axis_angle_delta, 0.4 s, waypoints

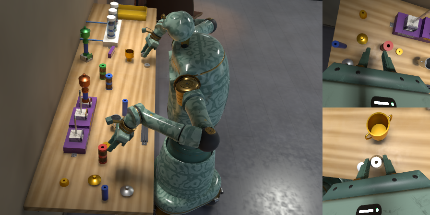R 308 -473 58, 48 14 -86, 27 -96 0, 38. L 421 445 154, 50 0 -87, 0 -100 -1, 34. Base. Camera 306 1519 1259, -6 -77 -63, -100 0 9

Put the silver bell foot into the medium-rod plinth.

right position: 0.0 0.1 0.0; rotation: -0.09 0.81 -0.58 0.6; gripper: 2.8
left position: 0.1 0.1 0.0; rotation: -0.22 0.36 0.91 0.7
base: 1.3 9.9 0.1
